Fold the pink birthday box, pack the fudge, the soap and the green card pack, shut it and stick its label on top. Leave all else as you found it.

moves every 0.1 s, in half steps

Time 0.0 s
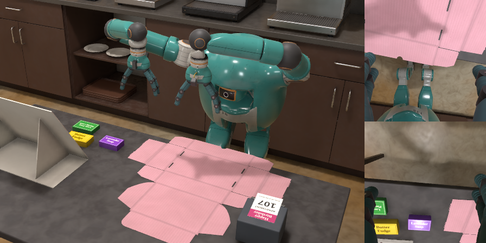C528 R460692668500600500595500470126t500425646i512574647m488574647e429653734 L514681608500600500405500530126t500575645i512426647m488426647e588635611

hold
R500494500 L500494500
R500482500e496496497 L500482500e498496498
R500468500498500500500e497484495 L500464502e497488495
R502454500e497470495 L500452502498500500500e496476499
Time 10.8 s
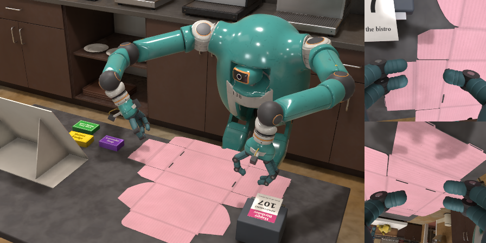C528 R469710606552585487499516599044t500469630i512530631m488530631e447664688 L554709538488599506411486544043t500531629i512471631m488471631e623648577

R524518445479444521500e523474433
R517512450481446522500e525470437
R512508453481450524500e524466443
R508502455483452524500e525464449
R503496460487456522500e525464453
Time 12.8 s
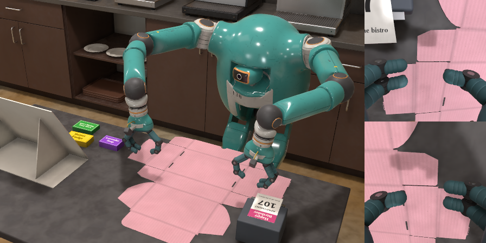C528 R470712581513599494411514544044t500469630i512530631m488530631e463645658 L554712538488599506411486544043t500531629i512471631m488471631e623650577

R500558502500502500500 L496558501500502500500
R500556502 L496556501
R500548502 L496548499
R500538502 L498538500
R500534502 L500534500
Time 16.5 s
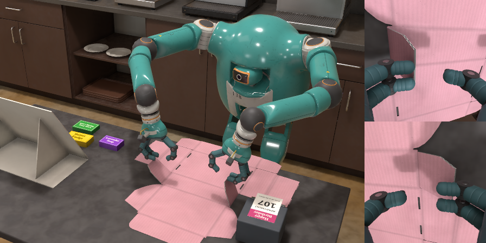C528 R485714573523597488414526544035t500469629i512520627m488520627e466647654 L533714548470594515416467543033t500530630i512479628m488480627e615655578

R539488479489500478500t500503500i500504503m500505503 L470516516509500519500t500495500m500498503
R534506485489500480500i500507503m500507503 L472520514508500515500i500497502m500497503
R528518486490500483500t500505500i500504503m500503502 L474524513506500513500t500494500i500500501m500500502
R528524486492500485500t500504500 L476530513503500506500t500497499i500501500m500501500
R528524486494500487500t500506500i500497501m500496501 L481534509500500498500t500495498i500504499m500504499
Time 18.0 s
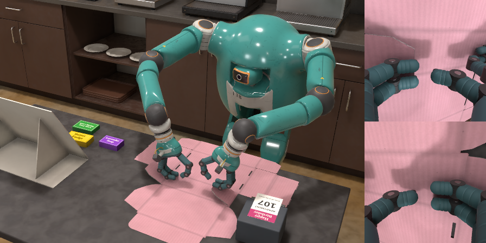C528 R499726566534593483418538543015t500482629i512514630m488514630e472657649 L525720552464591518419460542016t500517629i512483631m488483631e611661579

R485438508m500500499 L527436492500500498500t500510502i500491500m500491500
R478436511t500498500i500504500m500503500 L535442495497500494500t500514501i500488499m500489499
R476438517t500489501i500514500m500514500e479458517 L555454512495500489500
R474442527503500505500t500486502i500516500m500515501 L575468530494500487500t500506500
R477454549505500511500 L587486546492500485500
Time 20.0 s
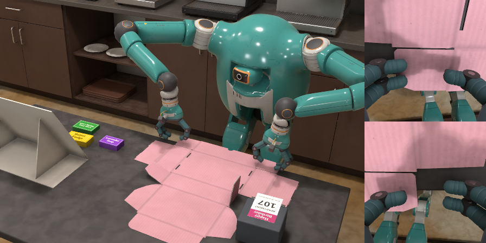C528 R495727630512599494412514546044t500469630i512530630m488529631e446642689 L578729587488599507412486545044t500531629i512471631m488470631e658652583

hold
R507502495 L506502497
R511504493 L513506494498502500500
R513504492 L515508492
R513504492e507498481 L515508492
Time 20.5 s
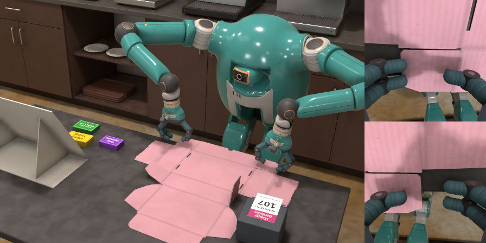C528 R497728629512599494412514546044t500469630i512530630m488529631e447643686 L580730586488599506412486546044t500531629i512471631m488470631e660652583

R513504494500498500500 L515508492
R513504494 L513508494
R515504492 L503506496
R515506494 L492502503
R513506494 L487502506i500499501
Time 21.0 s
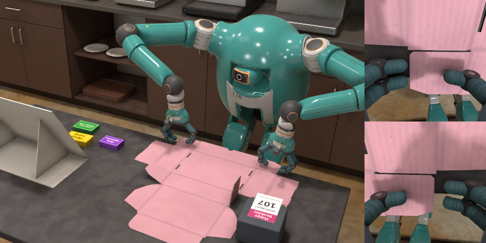C528 R501729627512599494412514545044t500469630i512530630m488529631e448643682 L582731585488599506412487546043t500531629i512471630m488471630e661652584

R513504492 L485502508i500499501m500499501
R513504492i500500501 L483502510i500499501e485498494
R515504494 L485502508m500499501
R515504492 L487498506
R519504491 L491494505m500503500
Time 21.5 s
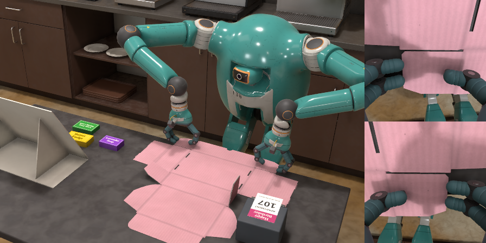C528 R504729625511599494412513546047t500469630i512533630m488533631e450643679 L579730586489599506412487546048t500531629i512466631m488466631e658652583

R522504489i500496502 L491488505i500504500
R524504489i500494501m500494499 L491482505i500506499m500506499
R519500493i500491501m500492499 L489474507i500508498m500508498
R515496494i500489500m500490498 L485468508i500510497m500510497
R515490494i500487500m500488498 L481464509501502504500i500512496m500512497
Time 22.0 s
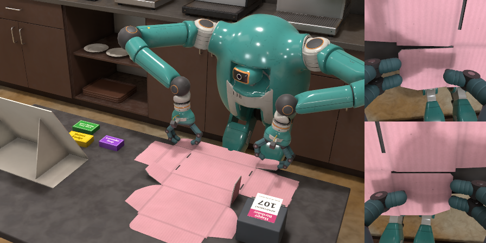C528 R506728624511599495412512546052t500469630i512538632m488537632e451643677 L579725587489599505412488545051t500531629i512463632m488463632e658649583

R515484494i500485499m500487497 L476464513503502506500i500513496m500513497
R515474492i500484497m500485496 L467464518505502511500i500513496m500513497
R519468491i500482496m500483495 L461468521508502513500i500514496m500514497
R524464487497498495500i500481495m500482494 L454476524510502517500i500514497m500514498
R528464486495498491500i500480494m500481493 L450486525511500520500i500512498m500512499
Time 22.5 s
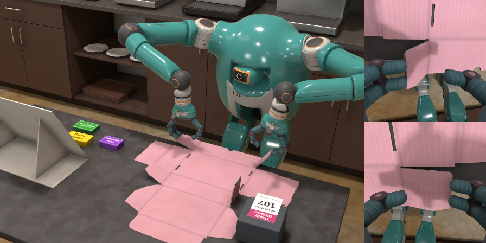C528 R507721624511599494412512546051t500469630i512537633m488536632e451640677 L572714590481598509413479545041t500531629i512474627m488474626e658646583

R537466481494498487500i500480494m500481493 L452500526511500522500i500506501m500506502
R537468477494498487500i500485495m500489496 L458510525513500522500t500497500i500503502m500503503
R535472481494500487500i500499500m500505503 L467514520511500522500i500498504m500499504
R537474481492500483500i500509503m500510504 L470516516509500519500t500495500i500497503m500499503
R539484483491500481500i500511503e498502502 L472520516508502515500i500496503m500495503
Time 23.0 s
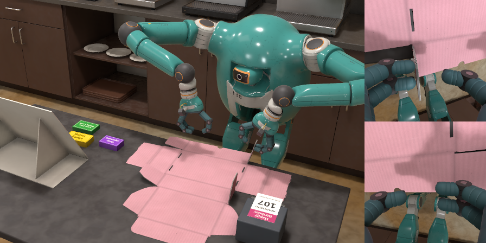C528 R517713619523597488414526544038t500469630i512522629m488524629e451639676 L561715596464592518419460542031t500528629i512480629m488481629e657651582

R537494481489500480500t500501500i500505502m500503502e500506500 L472524514506500513500t500494500i500499502m500498502e492518497
R533508482491500481500t500502500m500500501 L476528511t500497499i500501500m500501500
R530518484492500483500i500497500m500496500 L481532509500500500500t500495499i500504499m500504499
R528522486492500485500t500505500i500497500 L485536508497500494500t500492497i500507497m500508497
R526524487492500487500t500505499i500499499m500499499 L489534505493500489500t500492497i500508497m500507497
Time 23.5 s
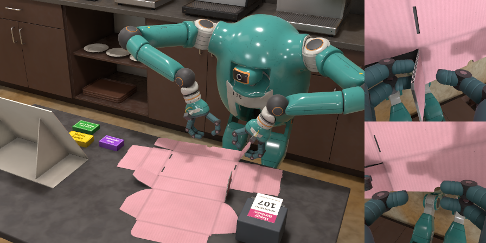C528 R526715614538590480420543541037t500471630i512525631m488525631e451644675 L555723599461590520420456541022t500520628i512481629m488482629e652657581

R521530491497500494500t500503500i500497500m500497500 L496532501493500489500t500490496i500509497m500509497
R519534491500500502500t500503500i500495500m500495500 L498528502495500491500i500507498
R515534492503500506500t500503500 L500520500t500494498i500506499m500506499
R511534495505500511500t500504500i500495500m500495500 L502502498t500496500i500505500m500505500
R504532499505500511500i500495500m500495500 L506476497502500502500t500499502i500503501m500502501
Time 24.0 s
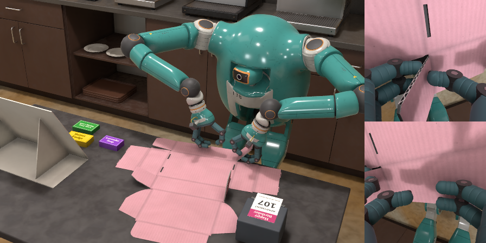C528 R531724612537591481419542541026t500477630i512520630m488520630e455649669 L555729599467593517418463543003t500511625i512489628m488492627e647659580

R502528498505500509500t500503500i500495500m500495500 L511452495503500506500t500500501i500501500m500500501
R500518500t500503500i500496500m500496500 L515438492t500500499m500499500
R498504502t500504500 L519436491t500499498m500500499
R495482503499500496500t500504500e492484511 L519444491499500496500t500500499i500500499m500499499
R491456505497500494500t500501499i500501500m500501500 L517452490497500494500t500502499i500498499m500498499
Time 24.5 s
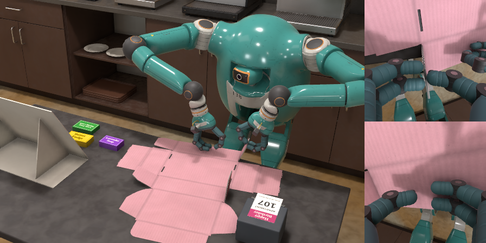C528 R530725612534592483418538542016t500482630i512515630m488515630e456649667 L559714597465592518418461542002t500510625i512490628m488493627e654651581

R485438508 L517458492495500491500t500504500i500496499m500496500e504464503
R481436509t500497500i500504500m500504500 L517462492497502492500t500508502i500492501m500490502
R481444509502500502500t500496500i500506500m500506500 L511476495t500508503i500492502m500489503
R481454509503500505500 L504494499500500498500t500507504i500494503m500491503
R483456508505500507500t500498500 Li500496502
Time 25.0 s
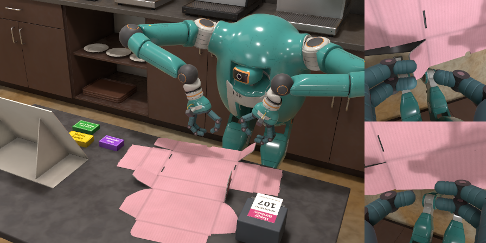C528 R525710614534592482418538542024t500479629i512520630m488520630e452640674 L562706595470594516417466544021t500520628i512481629m488481629e655645582

R485460508505500509500
R489476505 Lt500501501m500499501
hold
hold
hold
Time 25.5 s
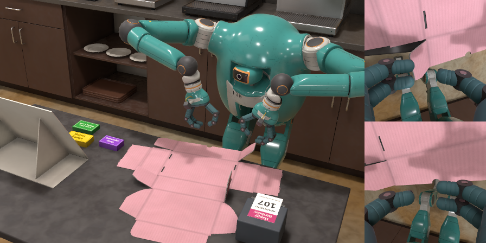C528 R523705615530594484416534543026t500478629i512521630m488521630e452636675 L562706595470594516417466544026t500522630i512479630m488479631e655645582

R486504472505494511500t500496500i500504500m500504500 L505502507498486498500t500504500i500496501m500496500
R468506441509488523500t500490501i500509500m500509500 L508506515499474496500t500509500i500491500m500491500
R457508417514482532500 L508520517499474496500i500492500
R450510406515480534500 L506536513498478498500
R457522415512482532500e565502422 L503552508
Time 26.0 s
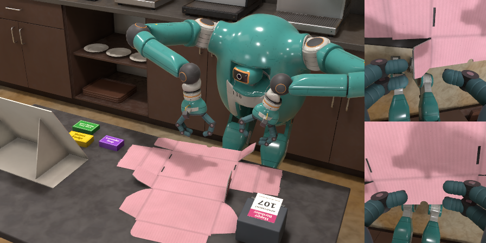C528 R514707599512599496407512534044t500469630i512529630m488529630e462637660 L564710598470595509409469528042t500530630i512471630m488471631e655646582

R469536433509486525500e557508439 L497560504500496500500
R486556458504492515500t500500499 L496556501
R501572478 L496544499
R506574489 L498526500
R505560491
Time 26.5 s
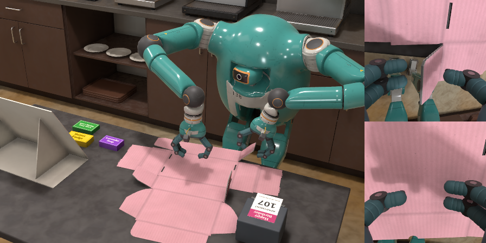C528 R510722589500600501404500528045t500468629i512530630m488530630e472644649 L563723599470595508409469527044t500531630i512471630m488470631e653654581

R503540494
R500524498
R500518500
R502520502
R500520500
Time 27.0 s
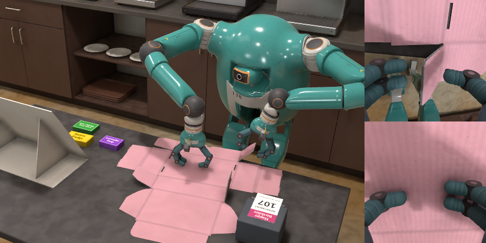C528 R511729588500600500404500528045t500469629i512530630m488530630e473648648 L563723599470595508409469527044t500531630i512471630m488470631e654653581

R500522500t500500501i500500501m500500501
R500522502
R500522502
Rt500499502i500500502m500500502
Rt500499503
Ri500500503m500500503
hold
Rt500499503i500499503 L499500496
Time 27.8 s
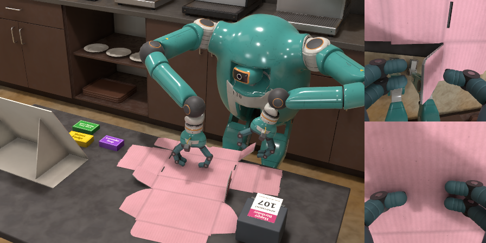C528 R511729588500600499404500528045t500469629i512531630m488531630e473649648 L563723599470595508409469527044t500531630i512471630m488470631e654654581

hold
Rt500499503
Rm500499503
Rt500498503
hold
L488494500502500502500
L471484506501500504500
L465480507501498504500e473494492
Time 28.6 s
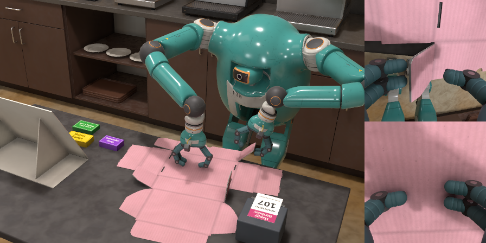C528 R511729588500600500404500528045t500469629i512531631m488530631e473648648 L560721600468594509409467526044t500531630i512471630m488470631e652654580

L473484504e481490493
Rt500498503 L477484503502500502500
Rm500500502 L471480506
L463480507500500500500
Rt500497503 L458484508
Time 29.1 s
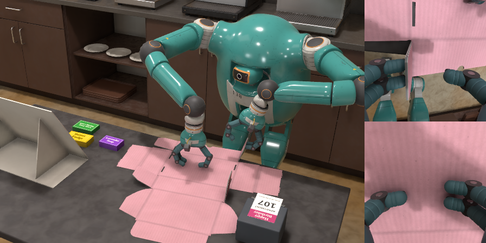C528 R511729588500600500404500528045t500469630i512531631m488530631e473648648 L551716602467594509410466526044t500531630i512470630m488470631e644652579

L458492508501500504500t500497500i500501500m500501500
L460502509504500515500t500495498i500503499m500503499
L465512507505500519500t500492497i500505498m500506498
L467520506506500517500i500505499
L471526504503500510500t500498500i500501500m500502500
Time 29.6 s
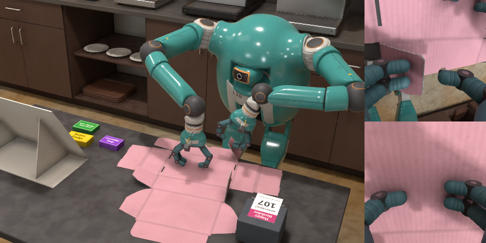C528 R511729588500600500404500528045t500469630i512530631m488530631e473648648 L541718605456589512414454524032t500523627i512475629m488474629e639657578

L475532503
L482536502499500496500t500500501i500501501m500501501
L486538500497500490500t500499500i500502500
Rt500496503 L490534501498500488500t500497500i500503500m500502500e464506497
L496532499497500490500t500496499i500503499m500503499e472504498
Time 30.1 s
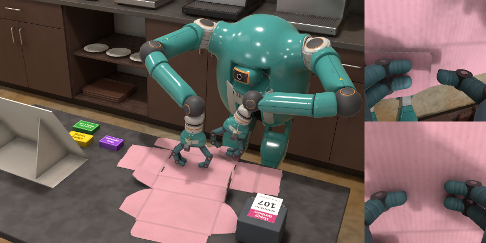C528 R511729588500600499404500528045t500469630i512530631m488530631e473648648 L538727606462592511412460525028t500522628i512477629m488477629e632662578

Rm500501502 L498526498497500494500t500496499i500503499m500503499
Rm500501502 L501514496t500496499i500503500m500503500
L503498496502500500500t500497499i500503500
L507472495503500506500t500497499i500503500m500503500
Ri500500502 L511448493503500508500t500496499i500504500m500504500
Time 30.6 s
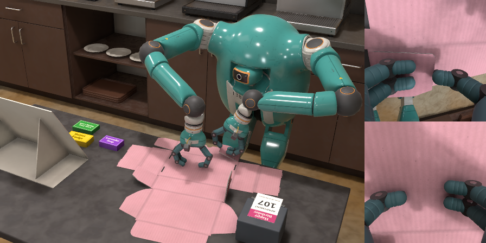C528 R511729588500600500404500528045t500469630i512530631m488530631e473649648 L539724606462592510412461525019t500517626i512481628m488481628e632661578

Ri500501501 L519436493t500496499i500504499m500504499
L521438493500500500500t500498500i500503500m500503500
L521444495499500494500t500503501i500499501m500499501
L521446497499500492500t500507503i500496502m500496502
Rm500501502 L520448499499500492500t500508503i500495502m500495502e502456502
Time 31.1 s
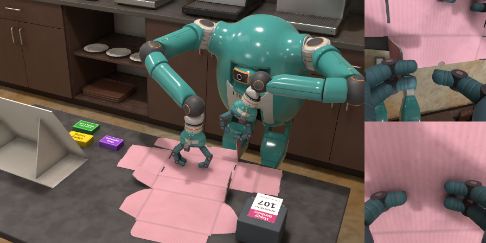C528 R511729588500600499404500528045t500469629i512530630m488530630e473649648 L545707605464593510411463525020t500518628i512482629m488482629e637651577

L514462498499500492500
L506484499m500498501
L500498498
Rt500495502
L499502496
Rm500502502
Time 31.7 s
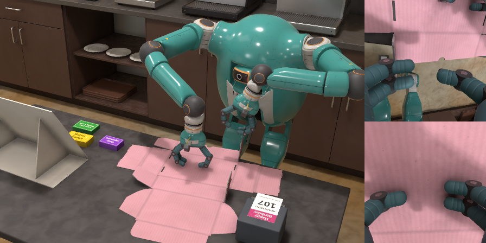C528 R511729588500600500404500528045t500468629i512530630m488530630e473649648 L547704605467594509410466526027t500523629i512479630m488479630e638646578

Rt500496503i500501502
L499504496
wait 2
Rm500502503
hold
R500520502t500499502i500500501m500501501
R493502507499500492500m500500501
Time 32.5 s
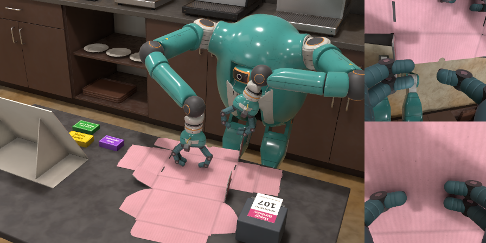C528 R511729588501600499404501528045t500469629i512530630m488530630e473649648 L547704605467594509410466526027t500523629i512479630m488479630e638647578

R484480516498500486500m500500502
R472458530496500483500
R460448541494500483500t500501499m500499500
R442468557498500488500
R426492571e440480583
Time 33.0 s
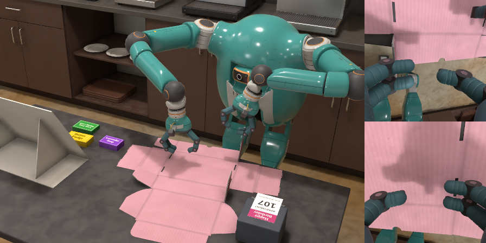C528 R500720599513599496405514528045t500468630i512530631m488530631e459644662 L546704605467594509410466526027t500523629i512479630m488479630e638647578

R419502578
R421502578 L498502498t500503500i500496500m500496500
R427508577 L491504481497500494500t500509501i500490500m500491500
R440514573 L480508457496500485500
R464524556 L468512435495500477500m500494500
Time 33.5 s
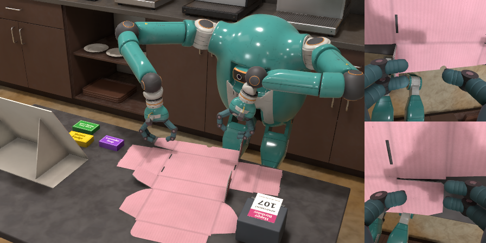C528 R481722619513599496405514528045t500469630i512530631m488530631e447641686 L544705598474596508407473526042t500530630i512471630m488471631e634646577

R489532539 L464516424492500473500
R501534520 L473526434491500475500t500501499
R507528505 L482536451495500481500
R512518498 L491548462494500483500
R517506494 L496550471494500485500
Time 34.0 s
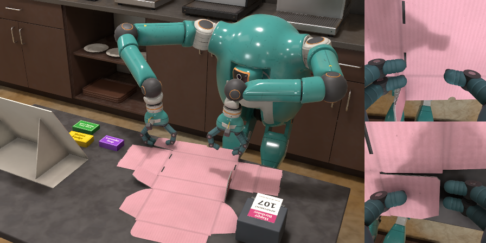C528 R482729623513599496405513528044t500469630i512530631m488530631e446644688 L539714583495600502404494528045t500532629i512469630m488470631e618648578

R525502497500502500500i500499500 L497544477495500489500
R530502500500504500500 L498534484497500492500
R534502505500506498500 L499520492
R533502509500510498500e503494492 L500508498
R533502511500510500500m500501500
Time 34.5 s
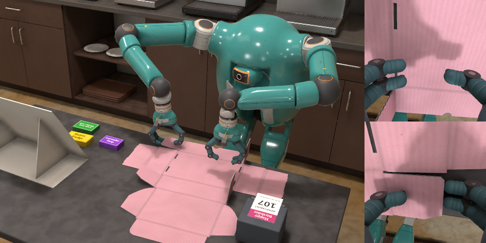C528 R490729624513599496407514534044t500469630i512530631m488529631e447644686 L538720581500600500404500528045t500532629i512469630m488470631e613651578

R533502511500510500500
R529500508500508500500
R521500507498506500500m500500499
R501500508
R482500512500502498500m500499500
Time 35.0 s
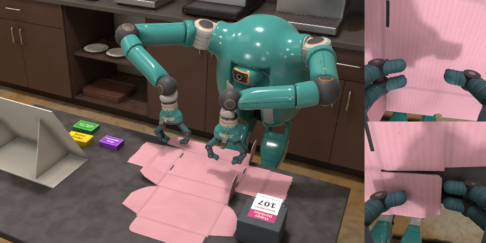C528 R494729626513599494409514539044t500469630i512529631m488530630e447644685 L539720580500600500404500528045t500532629i512469630m488470631e613651578

R483502508m500500501
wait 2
Ri500501500
hold
Rt500501500 L500500502
hold
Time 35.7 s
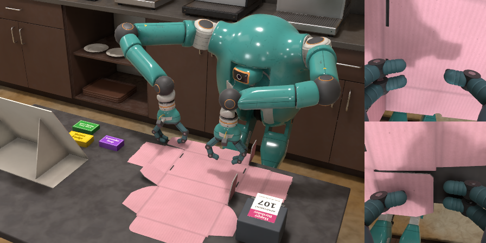C528 R493729627513599495409514539044t500469630i512530630m488530631e446643687 L538720581500600500404500528045t500532629i512469630m488470631e613651578

L500498502
hold
L500500500
Rm500501500
L503510496500504500500
L507524491500510498500
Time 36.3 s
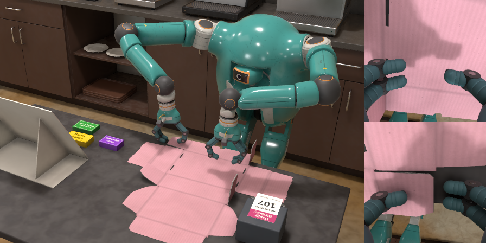C528 R493729627513599495409514539044t500469630i512530630m488530631e446643687 L539721581500600500404500529045t500532629i512469630m488470631e613652578

L512536489498514498500
L512540489498516500500
R498500500 L509534491500512500500
L505526495
R500502498 L500522498500502500500
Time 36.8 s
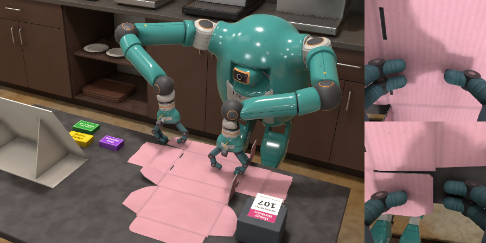C528 R493729627513599495409514539044t500469630i512530630m488530630e446643687 L541730578501600500408501539045t500532629i512469630m488470631e615656578

R504506499 L500522500
R506508497 L500518500
R509512495500498500500m500499500 Li500500501
R507512495t500499500 Lt500500501
Rm500499501 Lm500500502
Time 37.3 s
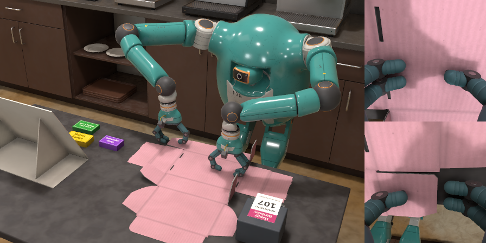C528 R494729626512599495409513539044t500470629i512530629m488530629e447644686 L541731578500600499408501539046t500531628i512469629m488469629e614657579

Ri500500502m500500502 Lt500500502i500501502
Lm500501503
R502510498500500498500
hold
Ri500500503m500500503 Li500501502
R506510497
R513506494
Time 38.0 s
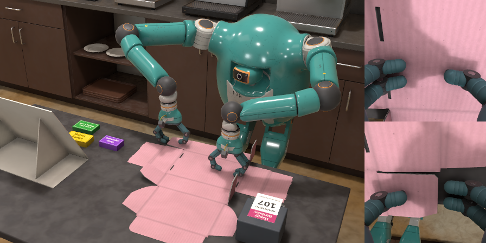C528 R494729626511599495409513539045t500469629i512530630m488530630e447644685 L541731578501600499408501539045t500531629i512469630m488469630e614657579

R519506491i500499502 Li500501502
R521504491i500499502
R517500492 Lm500500503
R517496492
R517492492i500496500m500496500 Lt500501502i500501502
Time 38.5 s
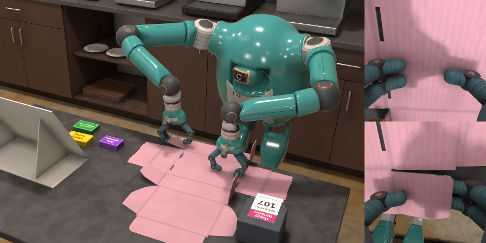C528 R498728624512599495409513539045t500469630i512531633m488531633e448644682 L541731578501600499408501539045t500531629i512469631m488469630e614657579

R511486491i500498499m500498499
R507478493i500499498m500499498
R507474495i500500498
R505478495
R503490496 Lt500501501
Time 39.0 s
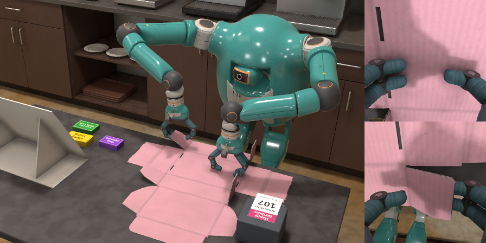C528 R500722623513599495409514539044t500469630i512530631m488530631e449642681 L541731578501600499408501539045t500531630i512470631m488470631e614657578

Lm500500502
hold
Rm500500499
hold
Li500500501
R498502498
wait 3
R509494493499500496500
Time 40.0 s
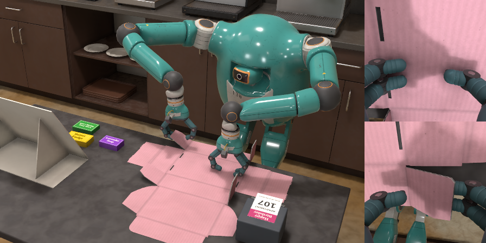C528 R500723623513599495409514539045t500469630i512530631m488530630e449642681 L541731578501600499408501539045t500531630i512470631m488470631e614657579

R522484487495500489500m500500501
R526478487494500485500e497490508
R524474487494500483500 Lt500501501m500499502e500502500
R526474487494500485500
R528476486494500487500 Lt500501500
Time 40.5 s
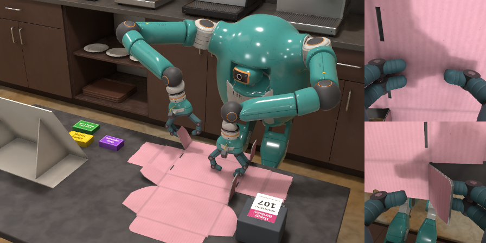C528 R507716620525596489411527538045t500469630i512531631m488530631e448640682 L541731578501600499408501539045t500531630i512469631m488469631e614656578

R530484484494500487500i500498499
R533488482494500485500t500501500i500499500 Li500500501m500499502
R534496485494500485500t500504499i500498499m500497499 Li500500501m500499502
R534504485494500485500t500507498i500496499m500495498 Lt500501501
R532514484494500485500t500508497i500494498m500493497
